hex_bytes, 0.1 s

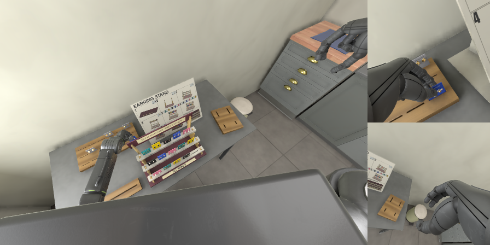R 352 205 293, -1 100 0, -14 0 99, 36, tips 13 15 104, 20 63 105, 5 63 105, -9 34 56, -18 32 50. L -314 735 333, 26 95 16, 51 0 -86, 0, tips 13 -33 105, 20 -44 105, 5 -44 106, -8 -34 55, -18 -32 50. Base. Camera 1576, 0 86 51, 100 0 0

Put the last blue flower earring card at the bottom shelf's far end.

8008058018008008008DB80080080080080080080080080080080080080080080080D7F77B6800800800FFF8008008007F580D7FF800800800800800800800800800800800800
